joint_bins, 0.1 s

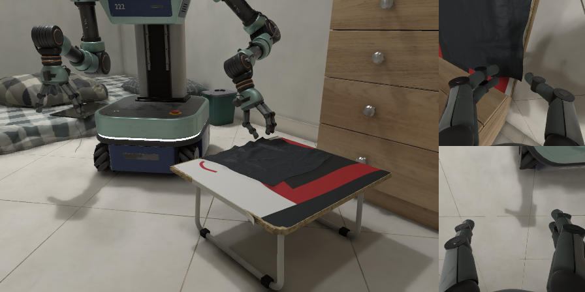R joints -13 0 128 0 -115 -90, 328 -237 299, 0 0 -100, 0 100 0, 126, tips 0 -75 146, 12 74 147, -12 74 147. L joints -37 42 121 4 -73 81, 300 450 236, 26 39 -88, -53 -70 -47, 44, tips 0 31 145, 12 -30 146, -12 -30 147. Torso joints 194. Camera 1352 424 559, -94 -10 -34, -11 99 0

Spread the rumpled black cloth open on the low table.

128 128 128 128 128 128 255 128 128 128 128 128 128 128 128 128 130 126 123 127 131 125 88 128 128 128 128 128 128 128 128 128 128
